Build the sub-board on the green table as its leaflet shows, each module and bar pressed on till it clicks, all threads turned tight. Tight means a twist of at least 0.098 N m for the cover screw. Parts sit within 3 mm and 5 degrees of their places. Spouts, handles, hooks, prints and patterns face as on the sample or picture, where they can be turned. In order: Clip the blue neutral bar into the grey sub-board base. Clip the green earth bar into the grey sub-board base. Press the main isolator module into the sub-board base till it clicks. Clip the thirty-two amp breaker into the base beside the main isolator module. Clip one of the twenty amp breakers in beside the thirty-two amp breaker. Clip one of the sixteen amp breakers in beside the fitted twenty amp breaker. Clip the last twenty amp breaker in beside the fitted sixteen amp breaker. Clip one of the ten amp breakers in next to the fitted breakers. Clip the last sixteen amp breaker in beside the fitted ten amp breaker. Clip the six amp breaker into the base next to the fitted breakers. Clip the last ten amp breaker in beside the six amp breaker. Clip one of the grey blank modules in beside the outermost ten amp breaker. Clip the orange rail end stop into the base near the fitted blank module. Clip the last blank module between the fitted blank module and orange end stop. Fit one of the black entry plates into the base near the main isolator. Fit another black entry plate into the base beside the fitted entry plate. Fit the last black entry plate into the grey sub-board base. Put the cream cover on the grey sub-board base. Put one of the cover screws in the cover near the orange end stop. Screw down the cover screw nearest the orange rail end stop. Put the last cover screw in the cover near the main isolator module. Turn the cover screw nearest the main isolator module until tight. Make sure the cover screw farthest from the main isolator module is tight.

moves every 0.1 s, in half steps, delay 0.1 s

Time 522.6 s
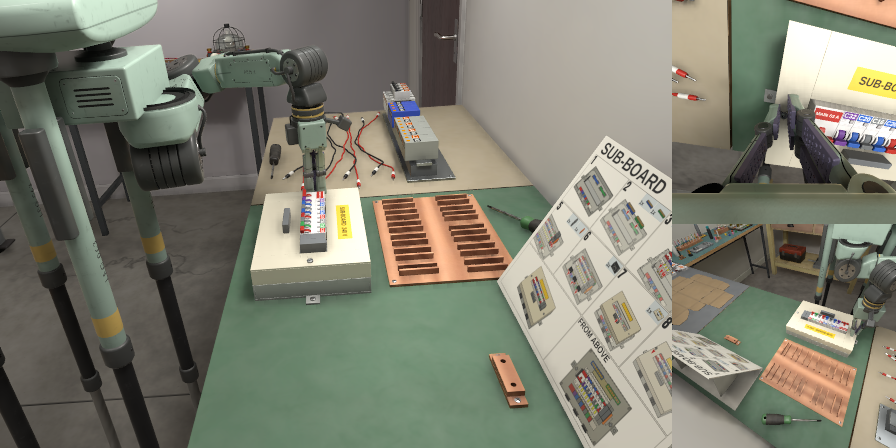C527 R483611508500600500506500400009e412566562

R500500497500540500500
R502498499500518500500
hold
hold
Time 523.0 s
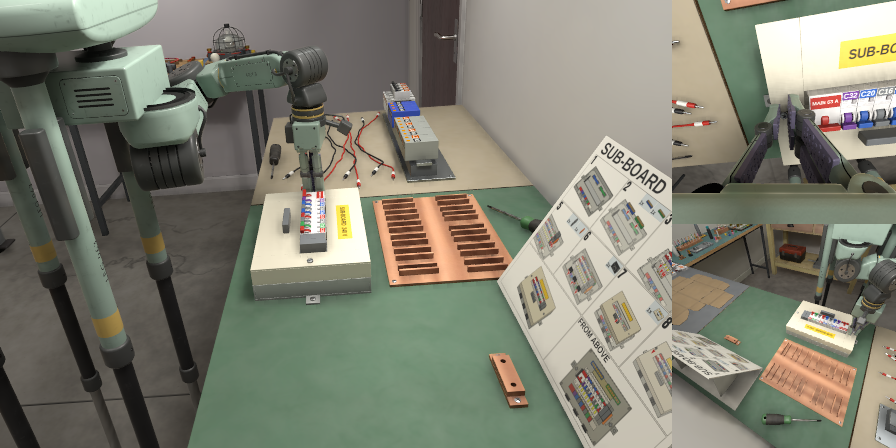C527 R483611508500600501488501401009e413568562

R502498499500500500510
R502498499500500500507
hold
hold
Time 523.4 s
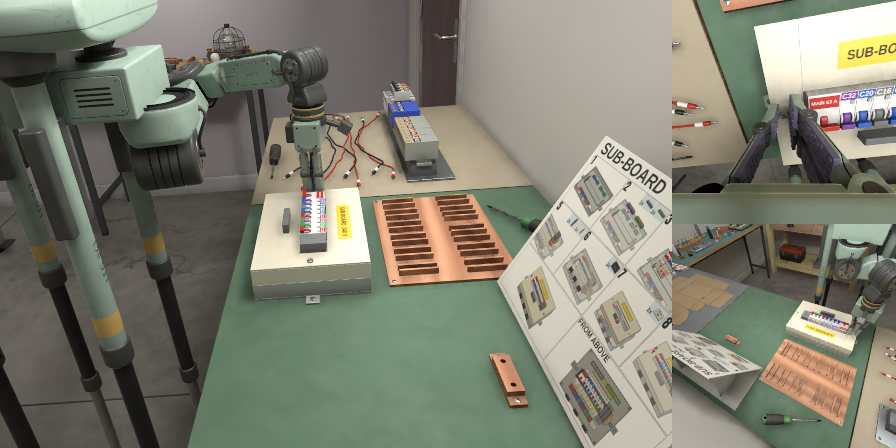C527 R483611507500600501487501401016e414568562

R498500501500496500500
R500500503500482500500
R500500503500464500500
R498500504500432500500e486470493
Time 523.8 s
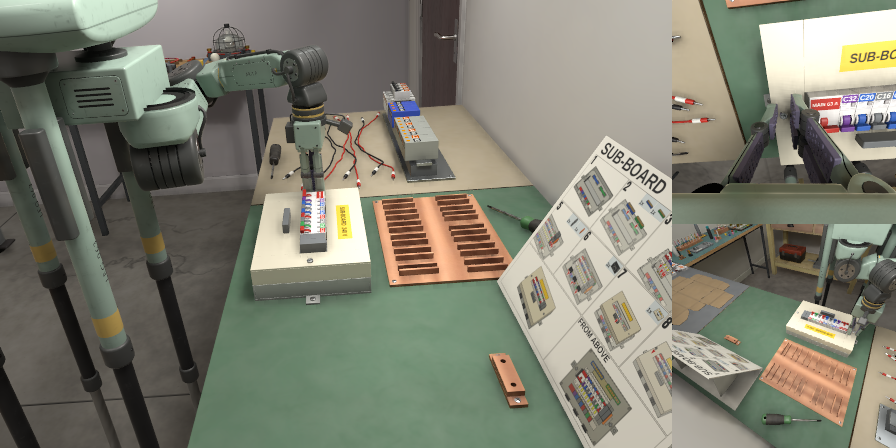C527 R483611508500600501500501400016e413567562

R498500504500406500500e476454491
R497500505500392500500
R497500505500388500500e474448485
R497500505500386500500
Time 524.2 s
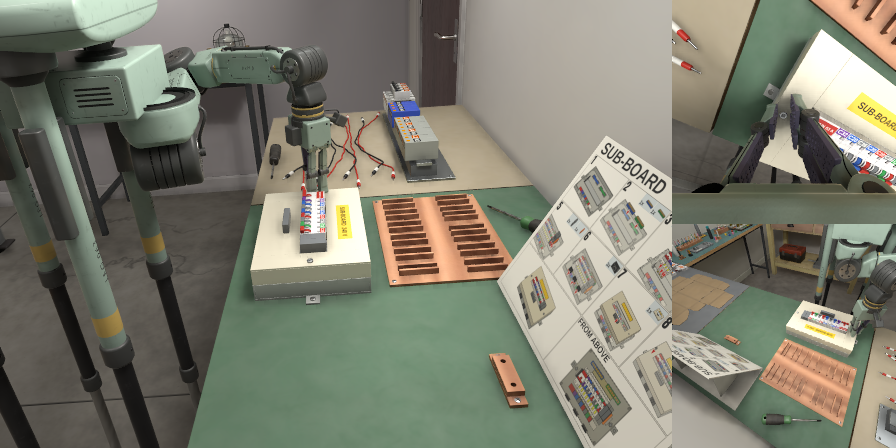C527 R483611509500600500567500426016e408557560

R495500504500386500500e476446481
R494500502500386500500
R493500501500386500500e484474488
R492500499500384500500e489490494
